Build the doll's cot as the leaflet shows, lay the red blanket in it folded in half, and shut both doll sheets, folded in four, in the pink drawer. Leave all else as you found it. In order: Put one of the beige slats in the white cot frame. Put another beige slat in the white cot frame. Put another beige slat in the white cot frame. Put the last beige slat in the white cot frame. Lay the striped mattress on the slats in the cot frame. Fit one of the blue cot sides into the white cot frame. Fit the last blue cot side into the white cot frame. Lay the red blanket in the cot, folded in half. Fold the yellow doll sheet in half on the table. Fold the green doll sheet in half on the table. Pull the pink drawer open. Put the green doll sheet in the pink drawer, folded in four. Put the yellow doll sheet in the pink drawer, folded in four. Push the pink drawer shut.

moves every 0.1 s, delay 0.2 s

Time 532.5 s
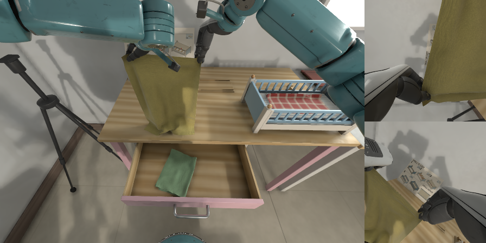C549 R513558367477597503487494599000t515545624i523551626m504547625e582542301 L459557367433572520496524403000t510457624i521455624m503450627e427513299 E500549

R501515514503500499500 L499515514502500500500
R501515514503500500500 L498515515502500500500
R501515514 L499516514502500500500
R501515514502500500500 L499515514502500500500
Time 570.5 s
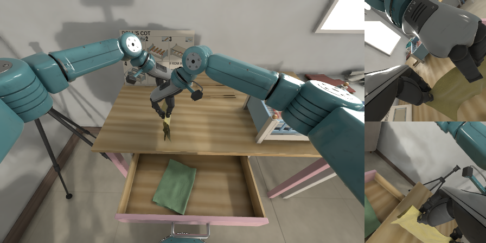C549 R484596341501600500400501507000t515537626i522550626m503553626e568554303 L486596370501599514401503487000t515463625i521449626m507450626e423543304 E500549

B455462499
B453460500
B453460500
B456462499
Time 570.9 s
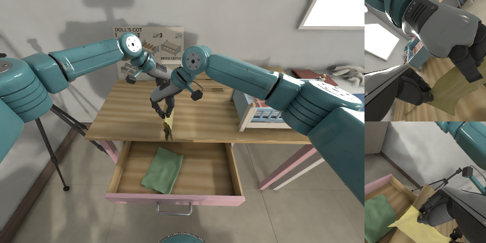C549 R483596341500600500400500507000t515537626i522551626m503553626e567554304 L486596370501599514401503487000t515463625i521450626m507450626e422543304 E500549

B460465499
B466471500
B474478500
B483485500
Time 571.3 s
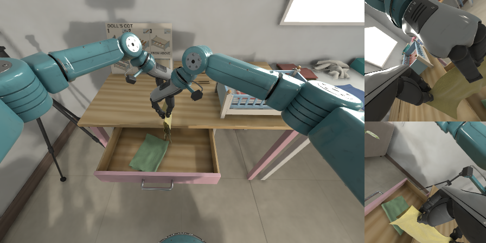C549 R483596341500600500400500507000t515537626i522551626m503553626e567554304 L485596370501599514401503487000t515463625i521450626m507450626e422543304 E500549

B493493500
hold
hold
hold
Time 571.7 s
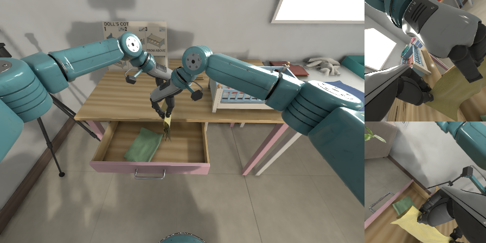C549 R483596342500600500400500507000t514537626i522550626m503553626e567554304 L485596371501599514401503487000t515463625i521449626m507450626e422543305 E500549

hold
hold
hold
hold
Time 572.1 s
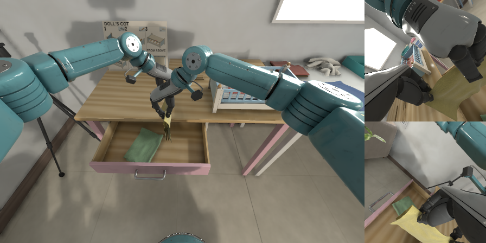C549 R483596341500600500400500507000t514537626i522550626m503553626e567554304 L485596370501599514401503487000t515463625i521449626m507450626e422543304 E500549

hold
hold
hold
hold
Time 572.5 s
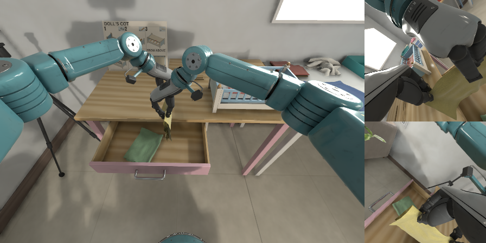C549 R483596341500600500400500507000t514537626i522550626m503553626e567554304 L485596370501599514401503487000t515463625i521449626m507450626e422543304 E500549

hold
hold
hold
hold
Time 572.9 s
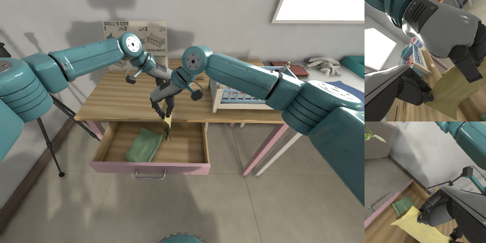C549 R483596341500600500400500507000t514537626i522550626m503553626e567554304 L486596370501599514401503487000t515463625i521449626m507450626e422543304 E500549

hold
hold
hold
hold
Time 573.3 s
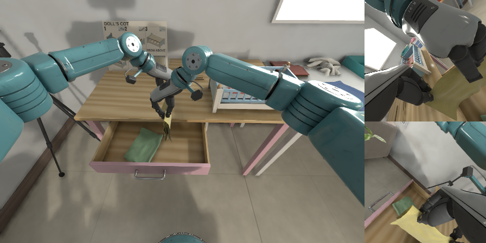C549 R483596341500600500400500507000t514537626i522550626m503553626e567554304 L486596370501599514401503487000t515463625i521449626m507450626e422543304 E500549

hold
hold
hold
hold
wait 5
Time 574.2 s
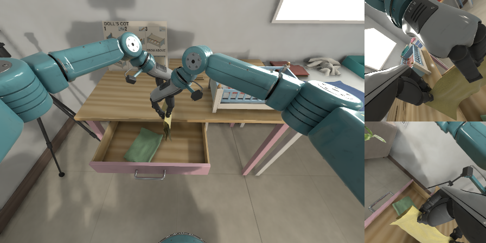C549 R483596341500600500400500507000t514537626i522550626m503553626e567554304 L486596370501599514401503487000t515463625i521449626m507450626e422543304 E500549

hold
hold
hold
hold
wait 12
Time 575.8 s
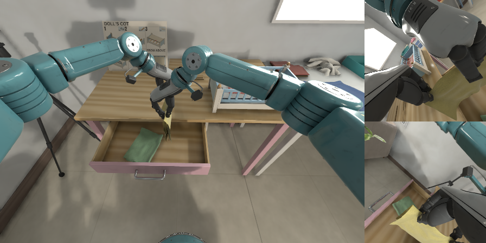C549 R483596341500600500400500507000t514537626i522550626m503553626e567554304 L486596370501599514401503487000t515463625i521449626m507450626e422543304 E500549

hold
R502500499 L502500499
R512502496 L513502496
R524504493500501500500 L525504493500501500500
R531505491 L532505491
R531505491 L532505490
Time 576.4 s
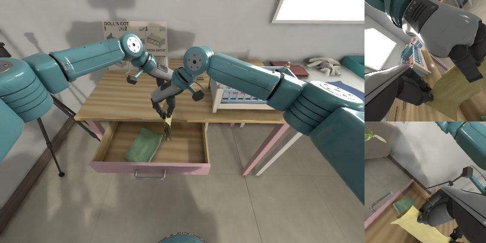C549 R486596341500600500400500507000t514537626i522550626m503553626e570555303 L488596370501599514401503487000t515463625i521449626m507450626e423543304 E500549

R530505491 L531505490500501500500
R530505490499501500500 L530505490e518498502
R529505491 L530505491
R526506492500501500500 L528505492
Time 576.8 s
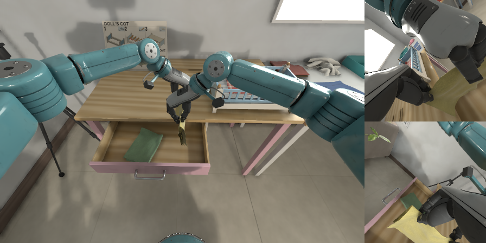C549 R498598337500600501400500508000t514537626i522550626m503553626e583557300 L501598366501599514401503488000t515463625i521449626m507450626e430544305 E500549

R521507493 L522507494500501500500
R516507495499501500500 L516507495
R513507496499501500500 L513507496
R512508497e511500494 L512508497501501499500
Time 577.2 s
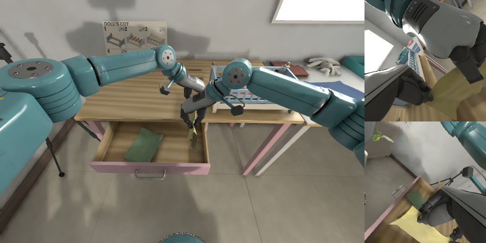C549 R509601333500600501400500510000t514537626i522550626m503553626e593559295 L512601362501599514401503489000t515463625i521449626m507450626e437544306 E500549

R510510498 L510510497
R506513499 L507513498500501500500
R503515499 L504515499
R502514500 L503515500
